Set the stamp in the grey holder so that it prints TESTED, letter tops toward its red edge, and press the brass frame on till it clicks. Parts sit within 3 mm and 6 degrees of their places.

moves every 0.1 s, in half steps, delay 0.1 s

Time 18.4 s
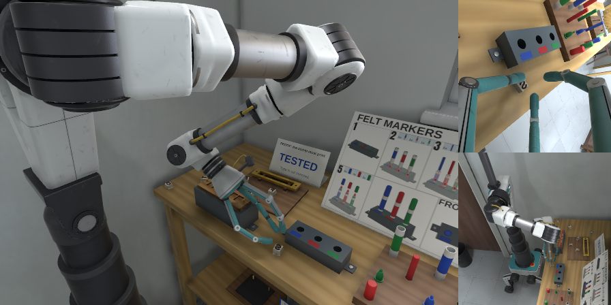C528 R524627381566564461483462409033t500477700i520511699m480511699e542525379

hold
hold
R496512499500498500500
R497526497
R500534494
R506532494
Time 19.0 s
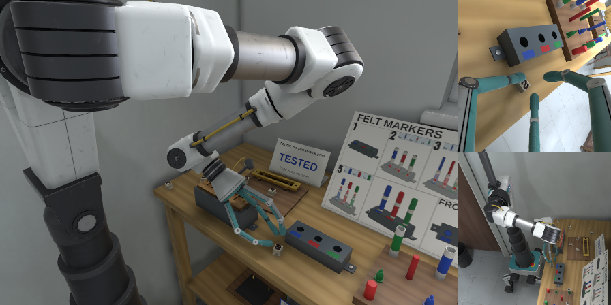C528 R524630381566564461484462409033t500477700i520511699m480511699e541528380

R506526494
R506520494
R503512497
R503508499t500503500i498499500m502499500
Rt500509500i493497500m507496500
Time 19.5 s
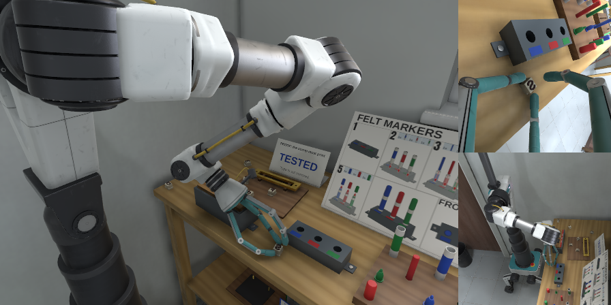C528 R525636380566564461484462409033t500477700i520511699m480511699e541530379

Rt500511500i490495500m510494500
Rt500503499i497498499m504498499
Rt500505497i495497497m508495496
Rt500509496i491495496m512491494
R498496499
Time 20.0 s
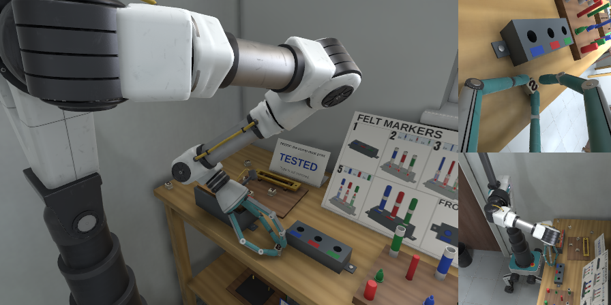C528 R526636380566564461484462409017t500484699i511506697m487510699e541531379

R498490499t500510497i493496498m510489496
R498480499i497498499m509487496
R498470499
R496460501502500501500
R492448504511508499500
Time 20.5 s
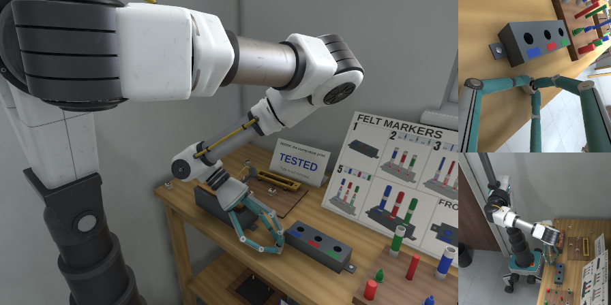C528 R526633379566564462484462409011t500485698i505503695m487510699e543527378

R490440511525518500500i498499499m509486495
R485444518544536502500
R478454526560552503500
R477462530568564504500
R476468532568568506500i499500500m509486495
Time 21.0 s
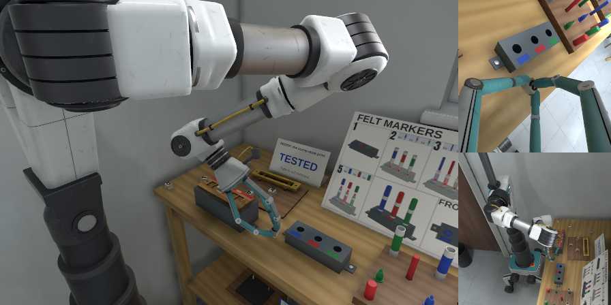C528 R522623384556576468462489408011t500485698i504503695m487509699e550520366

R476472532564572509500
R475476532561576512500
R475476532556578515500
R476478532553580518500m509485495
R477478530548582520500
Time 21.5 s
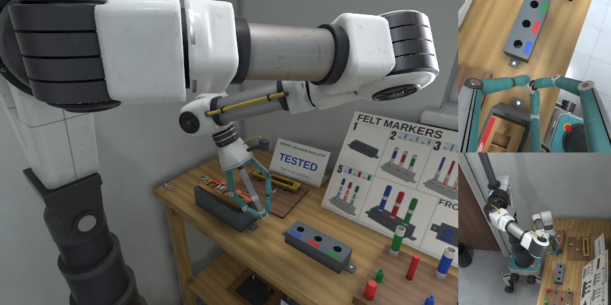C528 R516618392534592482417521448011t500485698i504503695m486509699e556520346

R477480530545584524500e512506409
R477482530540586526500i498498499m510487495
R477484530534584530500
R477484530530582531500i499500500m510486495
R480484529525580534500
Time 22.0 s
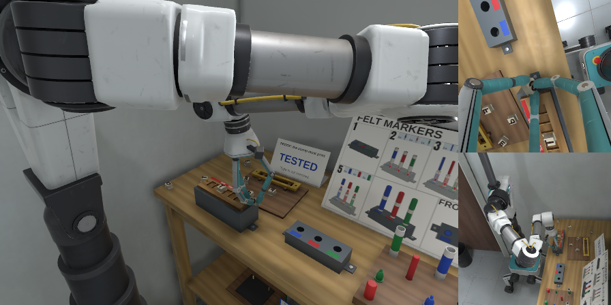C528 R509615400509600499402509517011t500485698i503502695m485508699e557523329

R480486527520578534500
R480488527517578537500e495506435
R478488528514578541500
R478488528509580543500
R477488530505580548500
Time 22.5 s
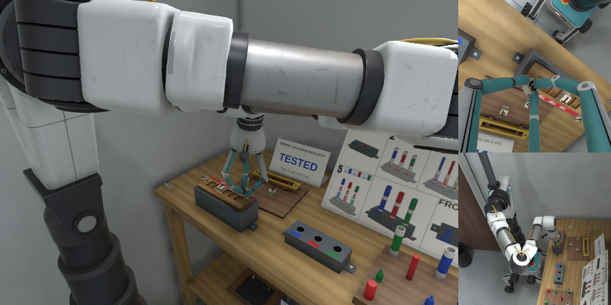C528 R503612407485598515432478570011t500485698i503503695m485508699e556525316

R477490530502580551500
R476492532496580556500
R475494532493578559500
R476498532488576561500e492510468
R475502530486570561500e492510474
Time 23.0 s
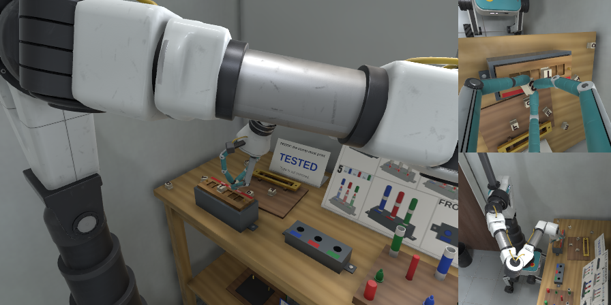C528 R497610415460586531499466594011t500485698i503503695m485508699e554529308

R482510523488552547500
R487516513492532529500
R494514506497514514500t500509498i500499500m512487495
hold
Ri499499499m512488494
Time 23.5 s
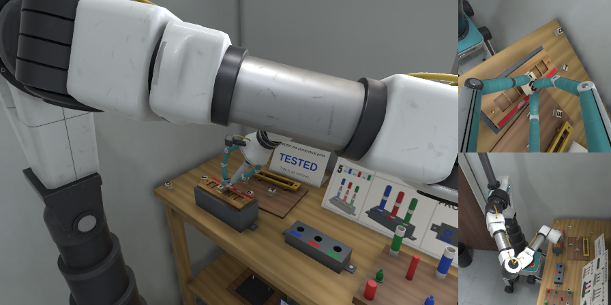C528 R493612420448576539536478591011t500485699i503502695m485508699e553531307

R496498499
hold
Ri501500500m511487494
hold
R496498501i499499500m511488495
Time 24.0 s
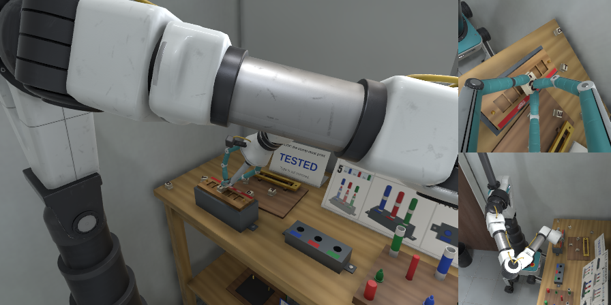C528 R493612420448576539536478591011t500484699i503502695m486508699e553531306

hold
R494498500
Ri500501500m511487495
hold
hold
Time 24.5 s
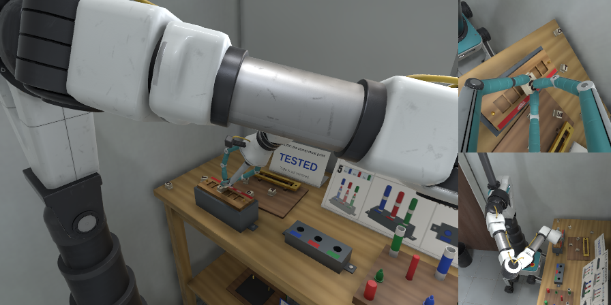C528 R493612420448576539536477591011t500484699i503502695m485508699e553531306

R498506499i499499500m511488495
R499514497499502502500
R499520497
R499520497i500501500m511487495
R498516499
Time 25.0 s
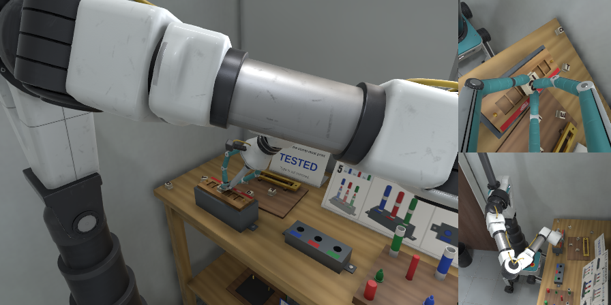C528 R493615420448575540537478590011t500484699i503502695m485508699e553532306

R497512501
Ri499499500m511488495
R497504503
R497504503i500499500m511487495
R497504503502500501500
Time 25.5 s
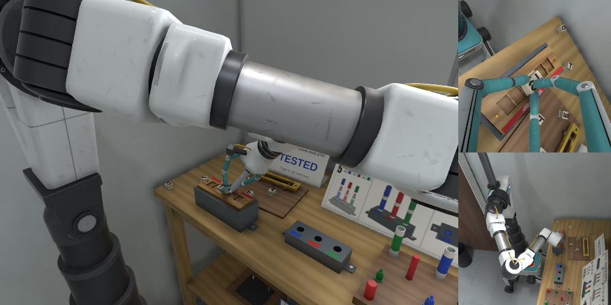C528 R493617420448575540537478590011t500484699i503502695m485508699e553533307

R497506501508500503500
R499506497518498504500
R499510489528498505500
R501512485533498507500
R499506489525500506500
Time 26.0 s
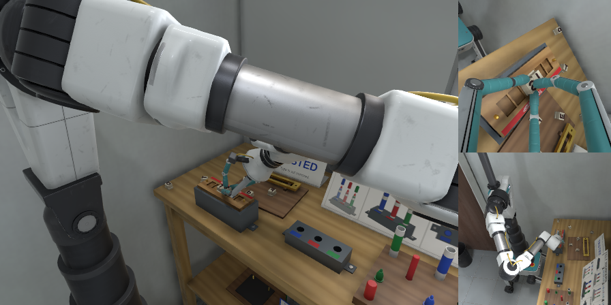C528 R493619419444567549537467587011t500484699i503502695m485508699e551535301

R499498496514500503500t500507498i500501500m508490496
Rt500502499i500501500m503497499
R497494501t500499500m499500500
R496494501t500499500i501500500m499500500
R496492499t500498500i502501500m498501500
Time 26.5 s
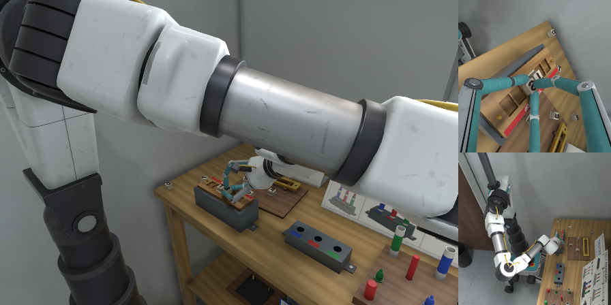C528 R493618419444563553537462585014t500482699i503503695m484509699e550534298

Rt500498500i503501500m498501500
Rt500495500i508504501m495503500
Ri512506503m496502500
Ri511506503m498501500
Ri508504502
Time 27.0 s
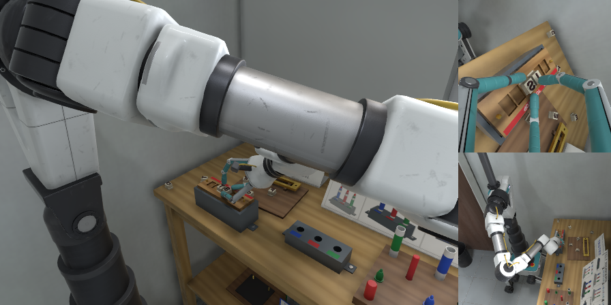C528 R493618419444563553537462585030t500477699i516509698m479511699e550534298

Ri504502501
Ri502502501
R497496501i501501501
R499488497
R502480494
R506468489
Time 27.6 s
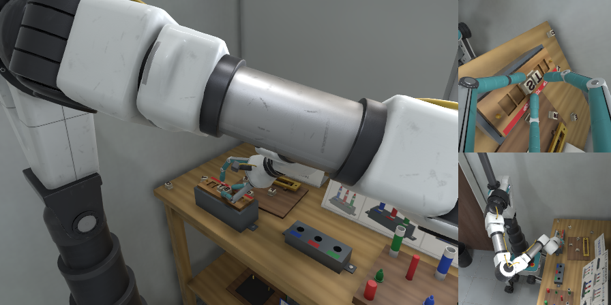C528 R494617419444563553537462585034t500477699i520512700m479511699e550533297

R511462493501498498500t500498500i502501500m499501500
R519466519501486492500
R524478553503468484500t500498500e523498569
R537500597504446476500e532516637
R546520625506430470500e527524689
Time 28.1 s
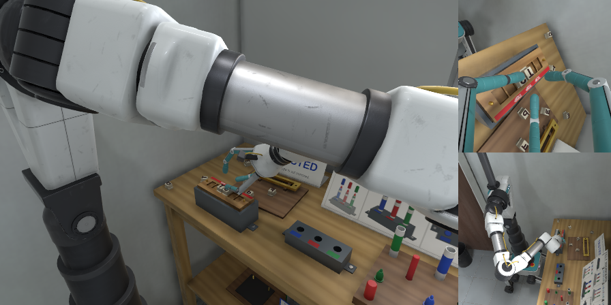C528 R498611423442566547524459588037t500475699i522513700m478512700e553532307

R549532637504420470500
R548534634503420472500
R542536624500424475500
R537538610501432477500
R525540576499450483500
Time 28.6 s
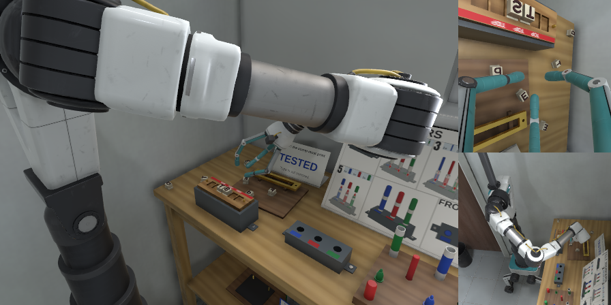C528 R509620450438577513463457582038t500475699i522513700m478512700e549538357

R515538543500470487500
R508526515
R504512501
hold
hold
